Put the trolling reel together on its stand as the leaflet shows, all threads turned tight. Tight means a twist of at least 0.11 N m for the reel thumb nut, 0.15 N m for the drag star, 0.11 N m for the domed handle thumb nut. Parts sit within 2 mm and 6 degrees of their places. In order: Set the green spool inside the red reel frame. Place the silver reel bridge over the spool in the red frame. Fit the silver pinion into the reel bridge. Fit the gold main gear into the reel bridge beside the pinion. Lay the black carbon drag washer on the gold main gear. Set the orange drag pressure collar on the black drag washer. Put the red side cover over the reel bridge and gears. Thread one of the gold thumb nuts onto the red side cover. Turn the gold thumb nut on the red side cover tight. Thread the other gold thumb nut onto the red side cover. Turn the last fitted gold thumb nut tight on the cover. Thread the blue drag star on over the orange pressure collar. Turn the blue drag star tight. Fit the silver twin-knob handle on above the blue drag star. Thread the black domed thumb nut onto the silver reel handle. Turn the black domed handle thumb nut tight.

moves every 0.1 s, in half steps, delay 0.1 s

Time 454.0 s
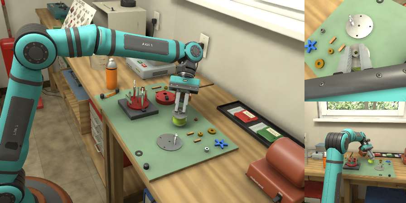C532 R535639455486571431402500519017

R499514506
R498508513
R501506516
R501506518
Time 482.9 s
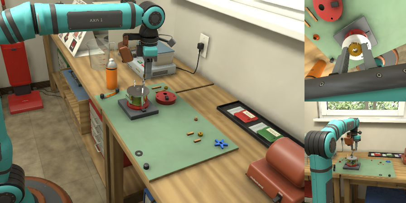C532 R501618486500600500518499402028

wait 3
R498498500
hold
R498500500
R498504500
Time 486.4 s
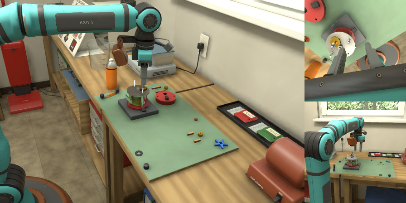C532 R500618469500600500505500400042

R496582342498536500500
R496586340498536498500
R497586342498536498500
R498588343498534500500
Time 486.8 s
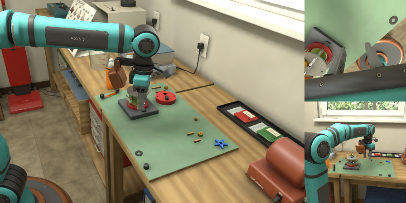C532 R500630445500600501486501401042

R498586352498532500500
R496582366498530500500
R496570398498524499500
R496554430
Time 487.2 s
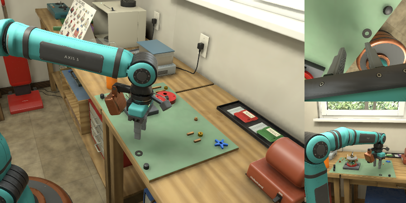C532 R500643423500600501469501405042

R498534463497508499500
R498518482
hold
hold
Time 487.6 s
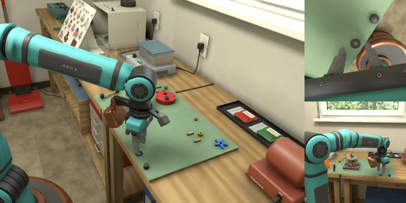C532 R500649416500600500464500407042

R497498499500500500500
hold
R498500501
R498512501
R498524501
R498534501
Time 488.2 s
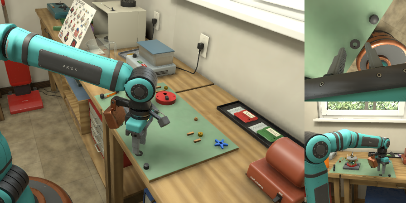C532 R500650416500600500464500407042

R496534500
R496524500
R496510500500500500460
R498502501500500500460
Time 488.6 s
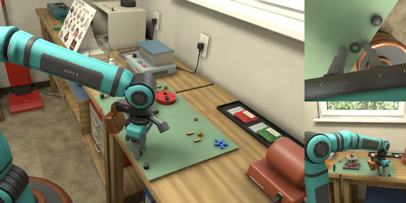C532 R500655416500600500464500407042

R498498501500500500461
R498498501
R498496501
R497484503
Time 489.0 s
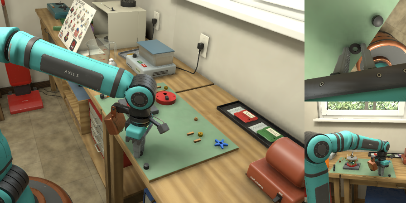C532 R500656416500600500464500407025

R497466510
R497442537500492500500
R498422569500482500500
R497412606500472500500
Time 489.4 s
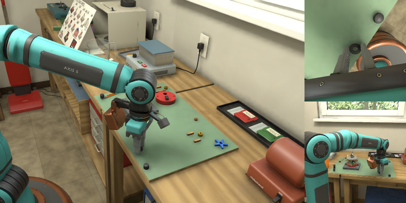C532 R500650419500600500466500406025

R497410632500468500500
R497414649502464499500
R497416658502464500500
R497418662502464500500
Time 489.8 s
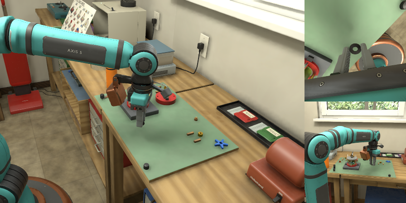C532 R500637438500600499482499402025

R495420663502464500500
R496422663502462500500
R496424663502462500500
R496434654502466500500
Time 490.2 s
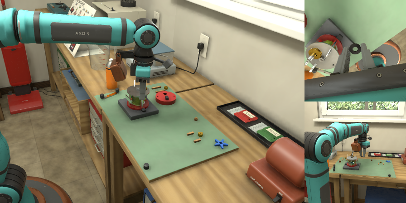C532 R500625463500600499501499400025

R496450642502470500500
R497478608502478500500
R497500574502484500500
R498510538
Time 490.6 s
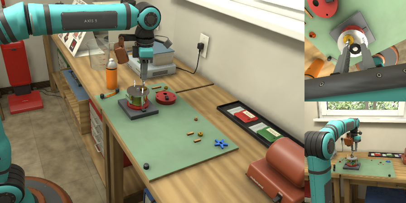C532 R499618484500600499517499401025

hold
R499502506
hold
hold
R498504502
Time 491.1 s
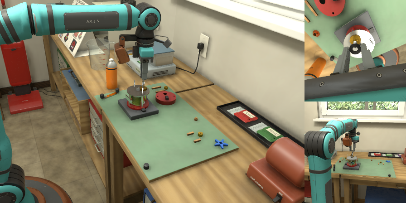C532 R499620487500600500519500402025

R498510502
R496520501
R496530499
R496542499
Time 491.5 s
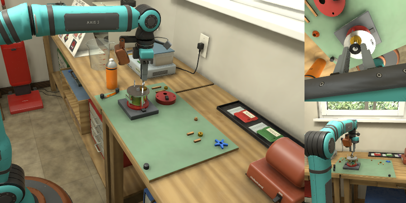C532 R499622487500600500519500402025

R498552500
R498548500
R498538500
R498522500
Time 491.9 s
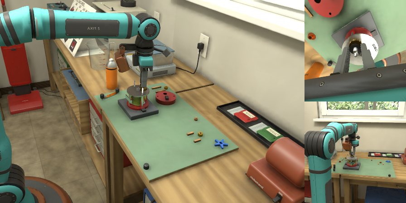C532 R499630487500600500519500402025

hold
hold
hold
R498498500500500500510
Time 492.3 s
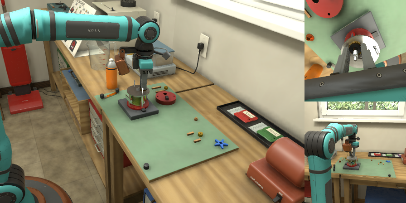C532 R499632487500600500519500402025

R498496500500500500509
R498482500
R498462500
R496428507500498500500
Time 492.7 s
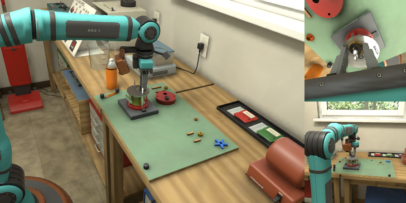C532 R500631487500600500519500402034

R497406518500496500500
R496416542500494500497
R497450567500492500500
R494510593500488500500
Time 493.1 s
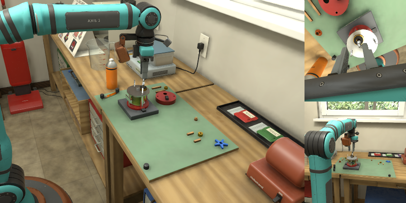C532 R499619491500600500521500402031

R495562612500484500500
R493602622500480500500
R494618625501480498500
R492622619500480500500
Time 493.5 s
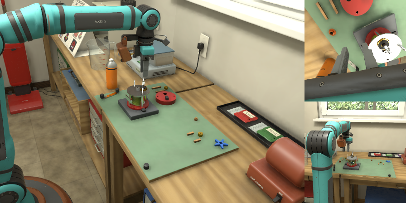C532 R499627508500600500529500404031

R493618605502482501500
R495598581502486501500
R496574554
R495542528
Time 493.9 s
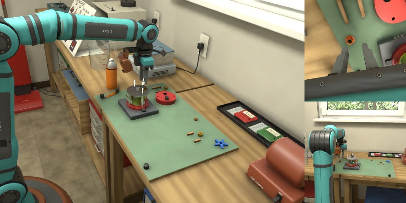C532 R499645523500600499538500407031

hold
hold
hold
hold
R500510500
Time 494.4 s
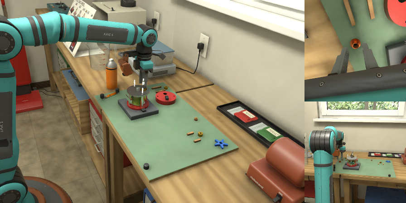C532 R498649526500600500539500408031

R500522500
R498530499
R498530499
R498520499
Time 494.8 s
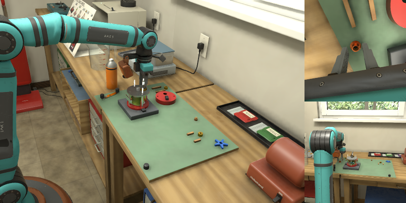C532 R498653526500600500539500408031

R498510499500500500469
hold
hold
hold
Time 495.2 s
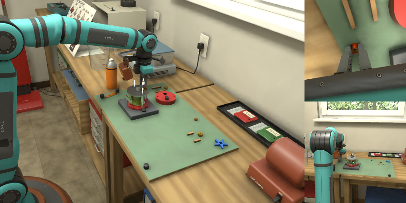C532 R498655526500600500539500408015

hold
R499486497
R498470495
R500442480501504498500
R499418461501508498500
R499400430501512498500
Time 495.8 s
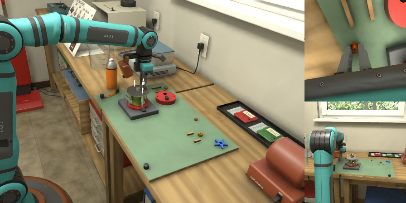C532 R499650525500600500538500408015

R500390405500516500500
R502388389500518500500
R501388381498518499500
R502392380498518499500
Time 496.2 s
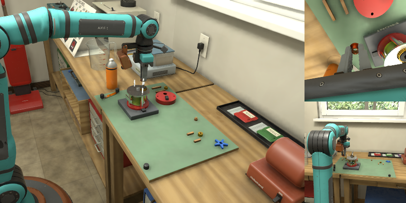C532 R499634511500600501530501405015

R500396385498518499500
R500418396498516499500
R500442413498512500500
R500478440
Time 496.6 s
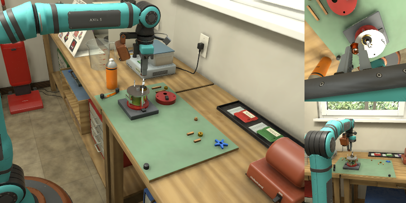C532 R499618492500600500521500402015

R500502463500504500500
R497510483500502500500
R498508491
hold
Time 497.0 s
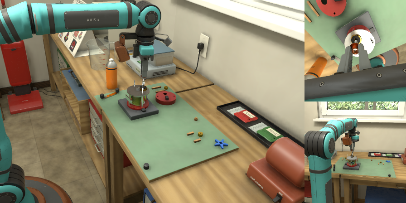C532 R500619488500600500519500402015

hold
hold
R498504500
R498510500
R498520500
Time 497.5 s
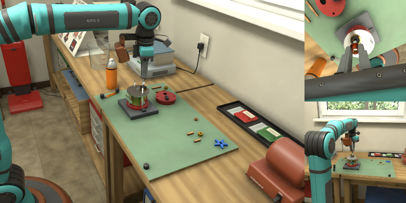C532 R500619487500600500519500402015

R496528499
R496540499
R496548499
R498546500
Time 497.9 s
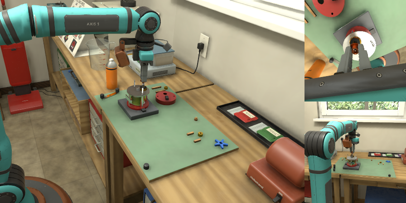C532 R499624487500600500519500402015

R498534500
R498520500
hold
hold
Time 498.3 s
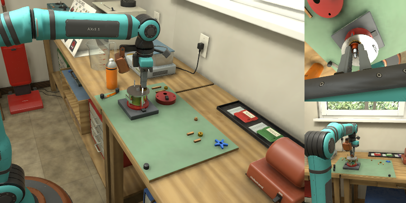C532 R500630487500600500519500402015

hold
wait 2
R498498500500500500510
R498496500500500500509
R498486500
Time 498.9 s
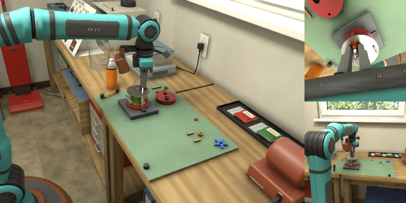C532 R500630487500600500519500402018

R498470500
R504446503500502500500
R511430508500506500500
R528438522500512500500
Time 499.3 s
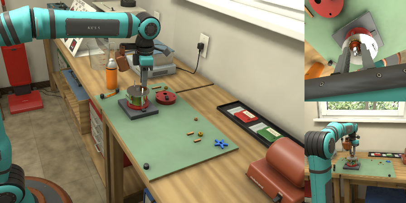C532 R500627487500600500519500402024

R546464535500518500540
R567508550500524500540
R580550558500528500540
R586580562500532500540
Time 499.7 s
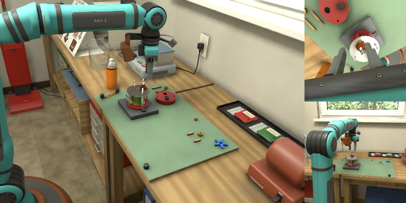C532 R506620492500600500511500401053

R584596562500534498536
R574600556500534498500
R561596547500530498500
R540580532
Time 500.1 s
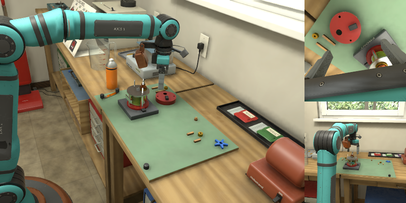C532 R519634501500600500494500400107

R522558518502512500500
R509534507
hold
hold
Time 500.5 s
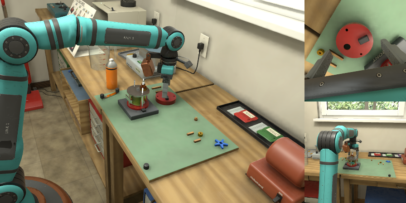C532 R525645505500600500485500401107

hold
hold
hold
R498506500
R498518500
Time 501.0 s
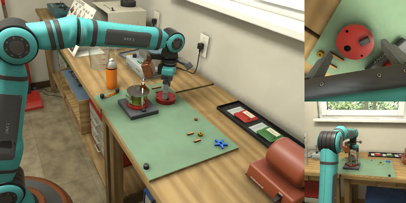C532 R525646505500600500484500401107

R498534500
R498544500
R496542501
R496532501
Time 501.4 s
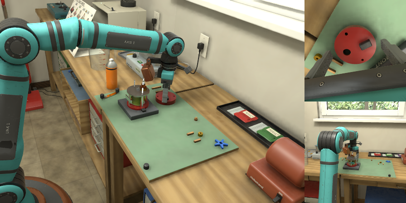C532 R525651505500600500484500401107

R496518501
R498508500500500500460
R498500500500500500460
R498498500500500500460
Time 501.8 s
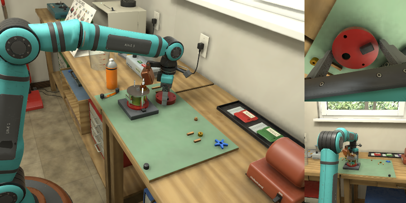C532 R525655506500600500484500401092

R498498500500500498490
R498496500500500498490
R498484500500500500490
R498468500500500500500
R498432498
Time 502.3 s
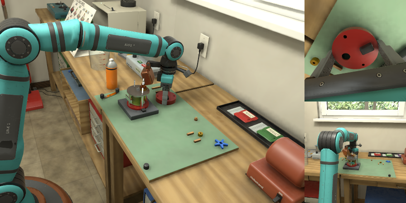C532 R525654506500600500484500401091

R495400497500502500500
R489374494500516500500
R480362489500534500500
R466366478500560500500
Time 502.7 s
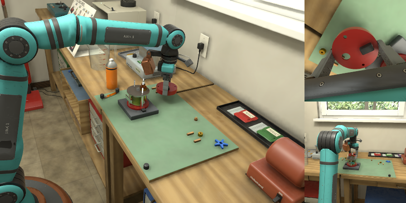C532 R525640505500600500481500402091

R449376466500580498500
R429396453500594500500
R412418443500598500500
R399440432500600500500
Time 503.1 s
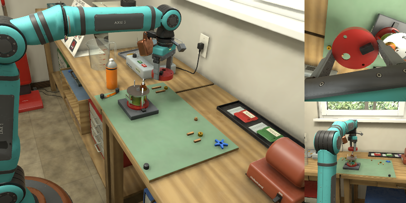C532 R517621500500600500443500418091

R394460428500600500500
R399478432500594500500
R410496440500582500500
R434510455499558502500
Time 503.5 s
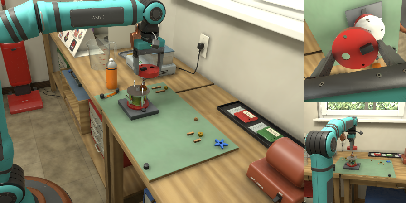C532 R502616489500600500410500457091

R456520471499536502500
R478518485
hold
hold
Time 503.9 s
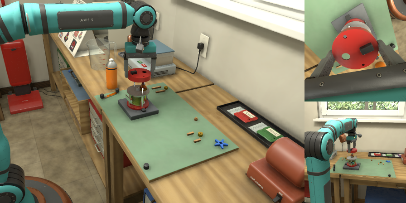C532 R495618485500600500403500477091

hold
hold
R496502499
R496510499
R496518499
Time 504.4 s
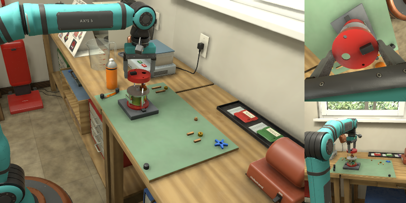C532 R495619485499600500403499477091

R498524500
R498532500
R498538500
R498538500
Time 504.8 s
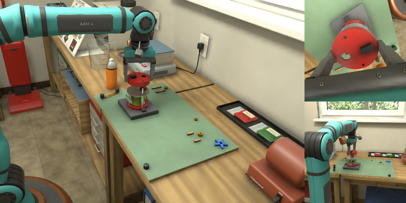C532 R495624485499600500403499477091

R498534500
R498530500
R498526500
R498522500
